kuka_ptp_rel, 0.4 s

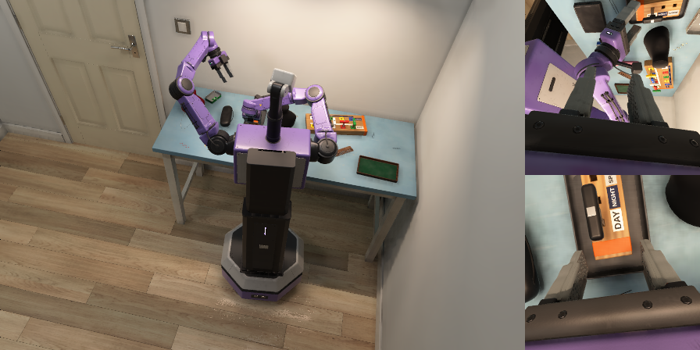R joints 110 -6 72 95 53 92 82, 450 117 857, 48 -6 -87, -12 -99 0, 67. L joints 152 41 33 78 122 127 35, 465 253 1123, -30 -51 -81, 87 -50 0, 42. Torso joints 644. Base. Camera -1232 4 2455, 63 2 -78, 7 -100 4

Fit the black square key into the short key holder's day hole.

R: PTP_REL {A1 4.94, A2 0.51, A3 4.60, A4 2.50, A5 3.03, A6 4.73, A7 -1.56}
L: PTP_REL {A1 -0.10, A2 -0.06, A3 0.00, A4 -0.12, A5 -0.01, A6 0.06, A7 -0.08}
